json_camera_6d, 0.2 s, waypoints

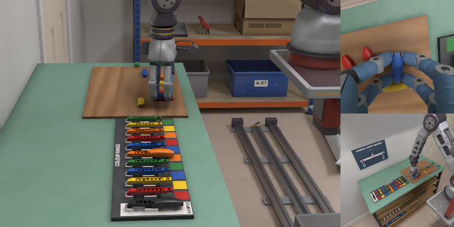R -22 -55 1347, -2 93 38, -11 37 -92, 14, tips 19 -14 147, 18 15 146, -18 14 146, -18 -14 146. Base. Camera 511, 2 -92 -38
{"arm": {"position": [-0.022, -0.055, 1.347], "rotation": [0.993, 0.063, -0.097, -0.114, 0.374, -0.920], "gripper": 0.014, "thumb": [0.019, -0.014, 0.147], "index": [0.018, 0.015, 0.146], "middle": [-0.018, 0.014, 0.146], "ring": [-0.018, -0.014, 0.146]}, "base": [0.000, 0.000, 0.000]}

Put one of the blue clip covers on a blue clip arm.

{"arm": {"position": [-0.022, -0.059, 1.333], "rotation": [0.973, 0.105, -0.206, -0.230, 0.372, -0.899], "gripper": 0.000, "thumb": [0.019, -0.011, 0.145], "index": [0.018, 0.011, 0.145], "middle": [-0.018, 0.010, 0.145], "ring": [-0.018, -0.010, 0.145]}, "base": [0.000, 0.000, 0.000]}
